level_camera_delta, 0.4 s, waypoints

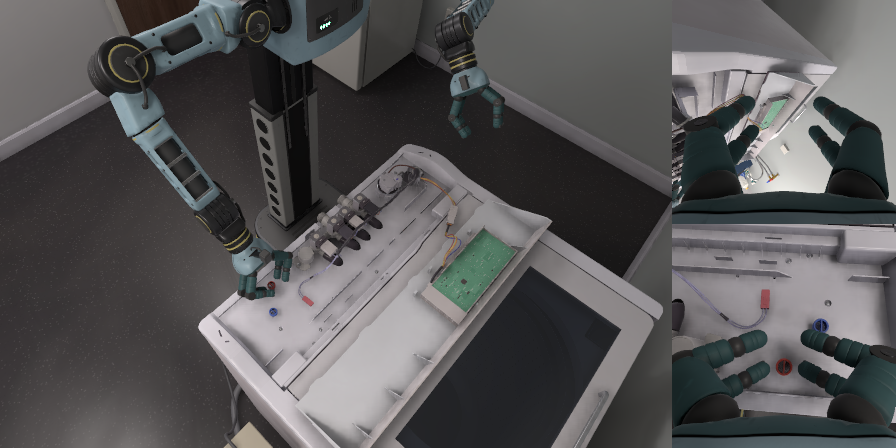R -109 903 400, 52 75 -41, -62 0 -78, 28, tips 19 -22 109, 19 22 109, -19 22 109, -19 -22 109. L 357 742 748, 35 64 -68, 80 -58 -14, 60, tips 19 38 131, 19 -38 131, -19 -38 131, -19 38 131. Camera 1902, 2 84 54, 100 -2 0

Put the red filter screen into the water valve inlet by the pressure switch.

R500501500500500500485t500508500i500492500m500492500r500508500 L500500500500500500499t500500500i500500500m500500500r500500500
